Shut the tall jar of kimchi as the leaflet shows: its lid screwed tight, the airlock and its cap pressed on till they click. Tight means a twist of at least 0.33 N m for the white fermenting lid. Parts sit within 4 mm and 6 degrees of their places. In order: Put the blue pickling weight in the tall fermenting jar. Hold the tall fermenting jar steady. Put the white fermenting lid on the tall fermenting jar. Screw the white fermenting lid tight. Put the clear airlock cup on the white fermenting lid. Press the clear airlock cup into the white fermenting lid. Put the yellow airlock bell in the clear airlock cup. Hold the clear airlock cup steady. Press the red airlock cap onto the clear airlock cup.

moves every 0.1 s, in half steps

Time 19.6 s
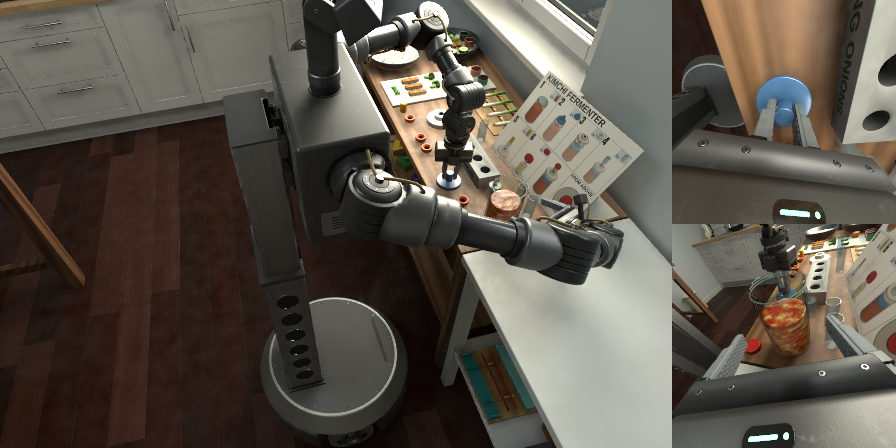C548 R616746474447531579583500555110e596684389 L576770536500600500599500490023e553664579

L500476500500490500500
L500448500500480500500
L501422498500470500500
L502406494500464500500
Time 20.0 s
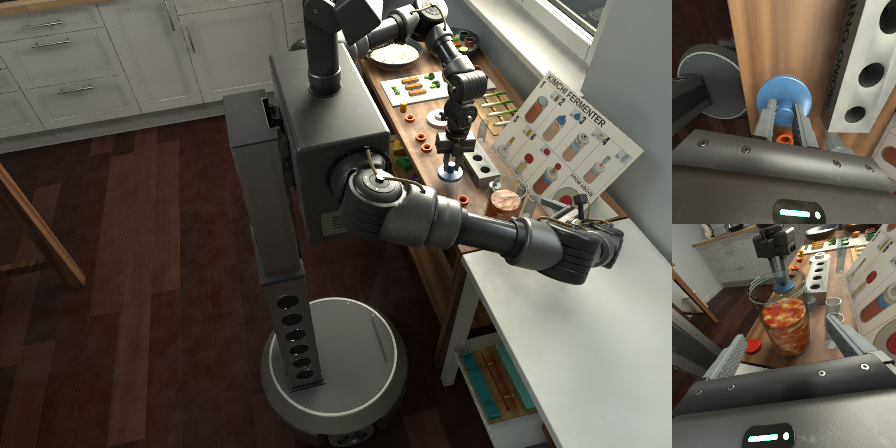C548 R616746474447531579583500555110e596684389 L576759536500600500600500505023e552658581

L505402489500460500500e496430502
L512404479500458500500
L521410466500458500500
L528420456500460500500
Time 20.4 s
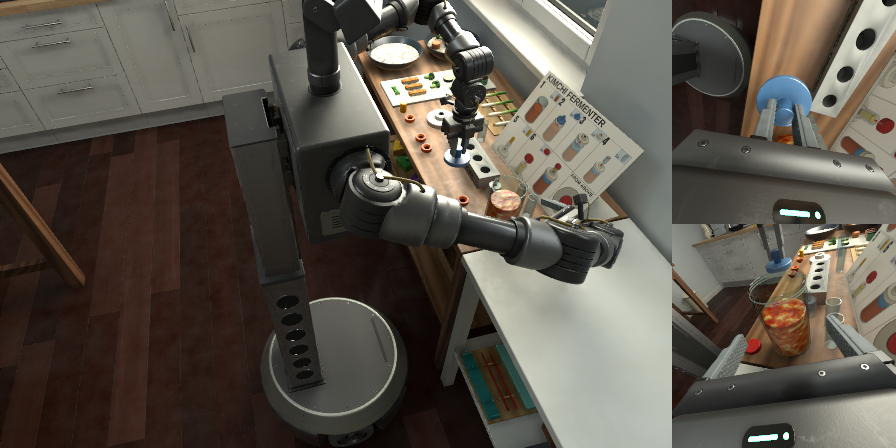C548 R616746474447531579583500555110e596684389 L579740531500600500594500534023e552645580

L537428445500460500500
L541438436500460500500e528460436
L544450428500460500500e530452423
L547458423500460500500e530460416
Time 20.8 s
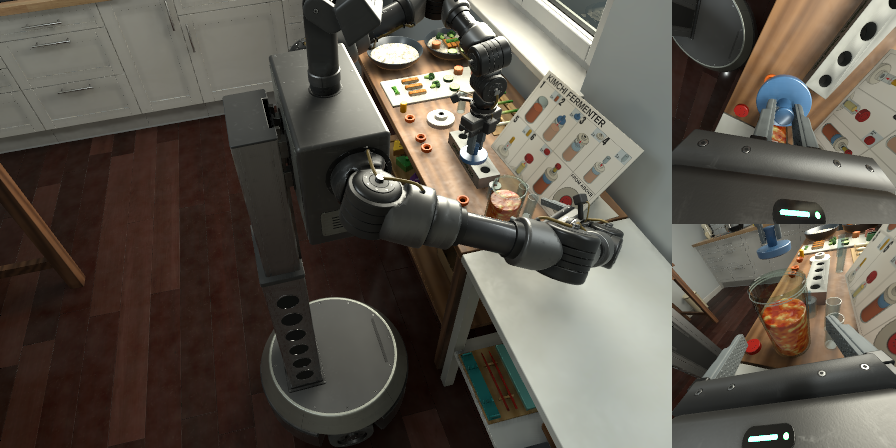C548 R616745474447531579583500555110e596684389 L587728518500600500581500559023e557637568

L550464423500460500500e529476418
L551470421500460500500e528490419
L551474421500460500500e524484411
L551478418500460497500e521482402
